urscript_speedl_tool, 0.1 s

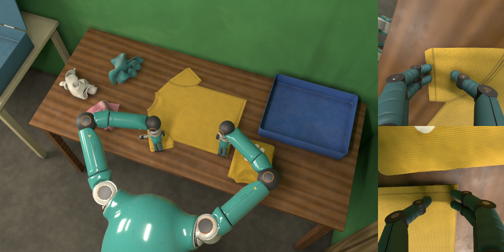R 120 1752 763, 0 100 0, -34 0 -94, 34, tips 0 -26 146, 12 25 147, -12 25 147. L -219 1757 796, -1 100 0, -14 0 99, 33, tips 0 26 145, 12 -24 146, -12 -24 146. Base. Camera 1775, -3 89 46, 100 3 0

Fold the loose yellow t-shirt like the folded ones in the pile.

speedl(in_tool([0.001, 0.004, 0.013, 0.00, 0.00, 0.00]), a=5) # right
rq_move(185) # right
set_thumb([0.000, 0.000, 0.000]) # right
set_index([0.000, 0.000, 0.000]) # right
set_middle([0.000, 0.000, 0.000]) # right
speedl(in_tool([0.000, 0.000, 0.000, 0.00, 0.00, 0.00]), a=5) # left
rq_move(184) # left
set_thumb([0.000, 0.000, 0.000]) # left
set_index([0.000, 0.000, 0.000]) # left
set_middle([0.000, 0.000, 0.000]) # left
set_base([0.000, 0.000, 0.00])
